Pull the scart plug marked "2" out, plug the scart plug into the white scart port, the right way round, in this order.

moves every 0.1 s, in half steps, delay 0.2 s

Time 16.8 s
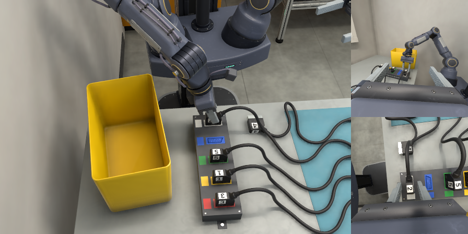C553 R522701407532595502505501400042e448618453 L594646434405507471471501596110e616609514

R500428502
R502454502
R498478500
R498492500
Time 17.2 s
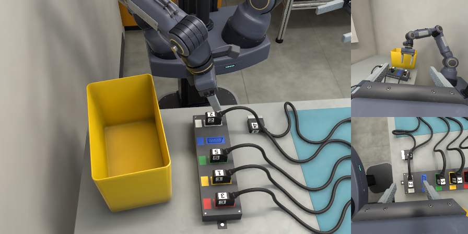C553 R522684407532595502505501400077e448614459 L594646434405507471471501596110e616609514

hold
hold
hold
hold
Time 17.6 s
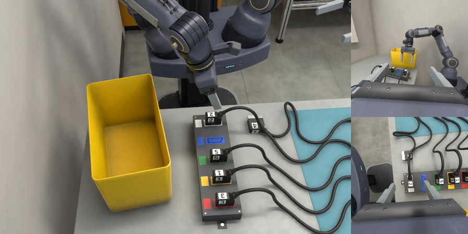C553 R522682407532595502505501400077e448613460 L594646434405507471471501596110e616609514

hold
hold
hold
hold
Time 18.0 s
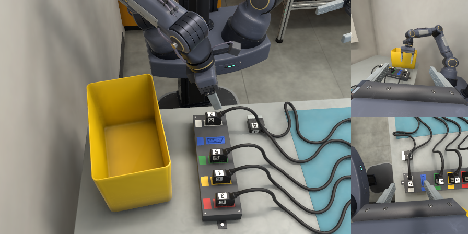C553 R522682407532595502505501400077e448613460 L594646434405507471471501596110e616609514

hold
hold
hold
hold
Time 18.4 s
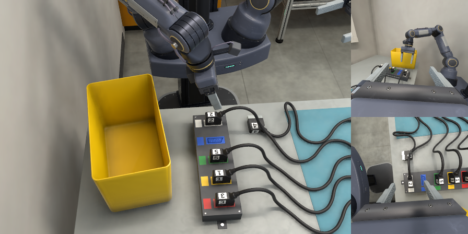C553 R522682407532595502505501400077e448613460 L594646434405507471471501596110e616609514

done
